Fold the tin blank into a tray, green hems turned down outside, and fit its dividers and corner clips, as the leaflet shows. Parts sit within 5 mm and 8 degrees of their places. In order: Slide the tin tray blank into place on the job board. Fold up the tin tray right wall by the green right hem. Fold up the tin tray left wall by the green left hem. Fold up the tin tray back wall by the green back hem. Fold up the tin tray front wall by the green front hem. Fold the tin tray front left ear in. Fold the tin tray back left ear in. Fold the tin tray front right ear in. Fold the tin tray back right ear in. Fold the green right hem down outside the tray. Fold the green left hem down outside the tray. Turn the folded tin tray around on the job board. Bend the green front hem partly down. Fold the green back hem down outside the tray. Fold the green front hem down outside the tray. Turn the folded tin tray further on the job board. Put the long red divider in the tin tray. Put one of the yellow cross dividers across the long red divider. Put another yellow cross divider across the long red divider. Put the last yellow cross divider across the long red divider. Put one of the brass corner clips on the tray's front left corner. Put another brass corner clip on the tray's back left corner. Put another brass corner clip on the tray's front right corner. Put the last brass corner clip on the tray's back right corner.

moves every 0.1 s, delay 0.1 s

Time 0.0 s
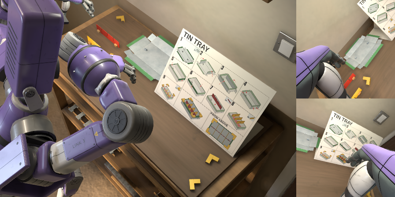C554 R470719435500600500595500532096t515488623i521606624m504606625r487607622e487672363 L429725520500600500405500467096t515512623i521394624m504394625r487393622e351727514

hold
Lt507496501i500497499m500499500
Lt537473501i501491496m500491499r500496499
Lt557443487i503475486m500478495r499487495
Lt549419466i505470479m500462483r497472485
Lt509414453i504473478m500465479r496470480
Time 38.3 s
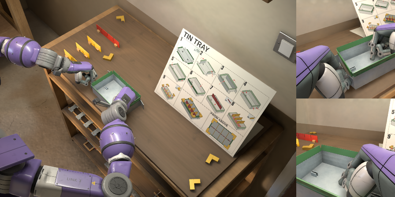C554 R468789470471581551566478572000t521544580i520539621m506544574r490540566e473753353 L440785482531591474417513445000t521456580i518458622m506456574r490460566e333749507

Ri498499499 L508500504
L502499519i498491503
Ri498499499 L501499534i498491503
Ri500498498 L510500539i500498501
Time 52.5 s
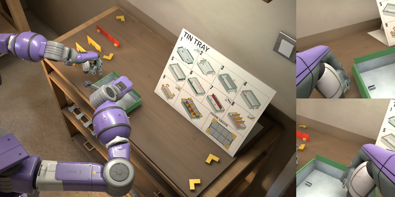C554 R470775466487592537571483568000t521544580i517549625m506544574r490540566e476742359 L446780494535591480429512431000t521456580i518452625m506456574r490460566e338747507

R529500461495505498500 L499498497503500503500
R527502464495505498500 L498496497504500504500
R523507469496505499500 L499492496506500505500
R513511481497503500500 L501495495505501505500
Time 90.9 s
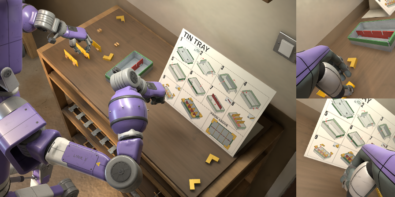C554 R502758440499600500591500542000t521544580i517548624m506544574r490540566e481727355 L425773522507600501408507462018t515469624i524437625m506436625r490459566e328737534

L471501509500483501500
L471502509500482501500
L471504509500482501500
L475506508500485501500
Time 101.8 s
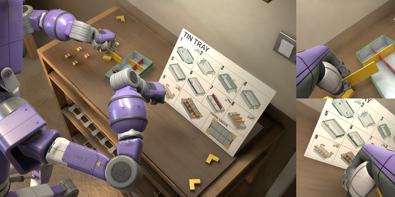C554 R501758440500600500591500542000t521544580i517548624m506544574r490540566e481727355 L459770515504600504434506425000t515460624i524448625m507447625r490458556e375737530

L536508478
L523507486501499500500
L508503495
L501500500500500499500
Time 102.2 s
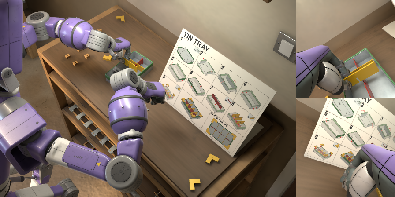C554 R502758440500600500591500542000t521544580i517548624m506544574r490540566e481727355 L473772506503600505437506423000t515460624i524448625m507447625r490458556e390738521

hold
hold
L500504500499501499500
L500508500499501498500
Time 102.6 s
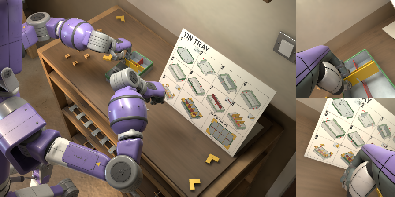C554 R501758440500600500591500542000t521544580i517548624m506544574r490540566e481727355 L473772506504600505437506423000t515460624i524448625m507447625r490458556e390738521

L499509501499500498500
L500508501500500499500
L500509501
L500511500e499502500
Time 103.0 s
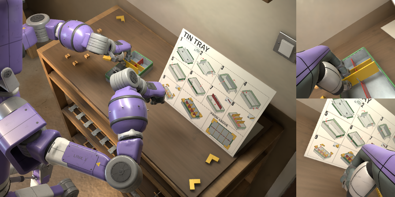C554 R501758440500600500591500542000t521544580i517548624m506544574r490540566e481727355 L473776506506600504436507423000t515460624i524448625m507447625r490458556e389740521

L500517500
L500523500
L500519500
L500507500
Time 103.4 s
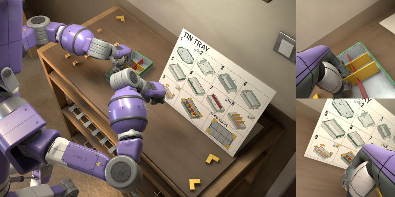C554 R501758440500600500591500542000t521544580i517548624m506544574r490540566e481727355 L473783506506600504436507423000t515460624i524448625m507447625r490458556e388744521

hold
hold
Lt501490497i499505498m499505498r500499499
Lt501496499i500502499m500502499
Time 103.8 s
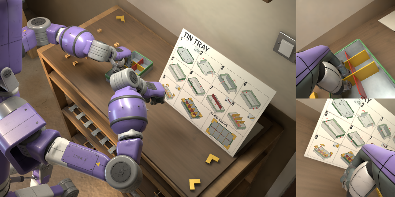C554 R501758440500600500591500542000t521544580i517548624m506544574r490540566e481727355 L473785506506600504436507423000t515460624i524448625m507447625r490458556e388744521

Lt500501500i500499500m500499500r500501500
Lr500501501
Lt500502500i500498500m500498500
Lt500502500i500498500m500498500
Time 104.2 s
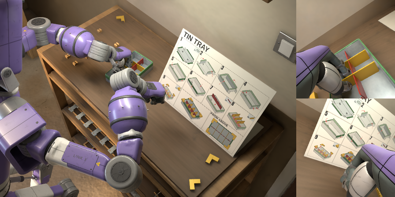C554 R501758440500600500591500542000t521544580i517548624m506544574r490540566e481727355 L473785506506600504436507423000t515462624i524447626m507446625r490458556e388745521

Li500498500m500498500
L500500500i500497500m500498500r500501502
L500499500i500497500m500498500r500501505
L500485500t500502500i500496500m500496500r500501505
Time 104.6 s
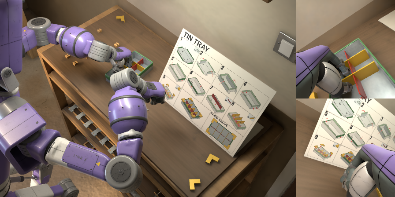C554 R501758440500600500591500542000t521544580i517548624m506544574r490540566e481727355 L473785506506600504436507423005t514463624i524444625m507444625r490458557e388745521

L499468501i500498500m500498500r500501506
L493466507t500506500i500495500m500495500r500501505e493481508
L484475517500501500500
L475486526500502501500
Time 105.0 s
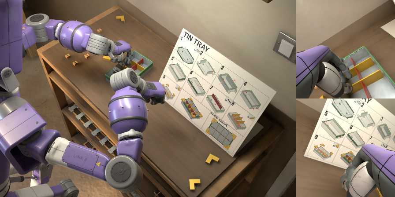C554 R502758440500600500591500542000t521544580i517548624m506544574r490540566e481727355 L472775507507600504436507423011t514466624i524440625m507440625r490460564e387739523

L468497532500502501500
L465502536500502501500e454501520
L465502536500503500500e453499517
L465502536500503501500e452499514
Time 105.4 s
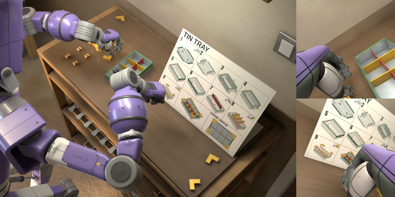C554 R501758440500600500591500542000t521544580i517548624m506544574r490540566e481727355 L459772521506600504434507425018t514470624i524437625m507437625r490460566e371738531

L465502535500502501500
L465502535500502501500
L464503537500502501500
L466505535500503500500
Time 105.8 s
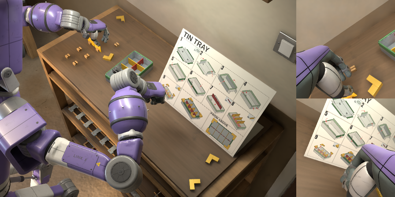C554 R501758440499600500591500542000t521544580i517548624m506544574r490540566e481727355 L444773537505600504431507428018t514470624i524437625m507437625r490460566e351738535

L468507533500502500500e461496499
L479505522e476495499
L492502509e491499499
hold
